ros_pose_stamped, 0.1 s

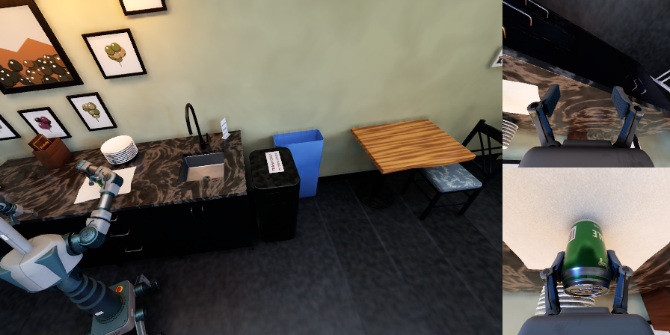R 681 -171 213, 34 -3 -94, 8 100 0, 66. L 434 211 271, 26 3 -97, -14 99 -1, 86. Base. Camera -901 -871 1330, 71 -22 -67, -38 -92 -9
right_pose: {position: {x: 0.6811, y: -0.1709, z: 0.2134}, orientation: {x: 0.038, y: 0.984, z: -0.008, w: 0.172}}
right_gripper: {position: 0.0656}
left_pose: {position: {x: 0.4342, y: 0.2105, z: 0.2715}, orientation: {x: -0.070, y: 0.989, z: 0.005, w: 0.130}}
left_gripper: {position: 0.0862}
base: {forward: 0.0000, left: 0.0000, turn_left: 0.000}

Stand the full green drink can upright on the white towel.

right_pose: {position: {x: 0.6794, y: -0.1716, z: 0.2117}, orientation: {x: 0.038, y: 0.985, z: -0.008, w: 0.170}}
right_gripper: {position: 0.0600}
left_pose: {position: {x: 0.4338, y: 0.2108, z: 0.2713}, orientation: {x: -0.070, y: 0.989, z: 0.005, w: 0.129}}
left_gripper: {position: 0.0867}
base: {forward: 0.0000, left: 0.0002, turn_left: 0.000}
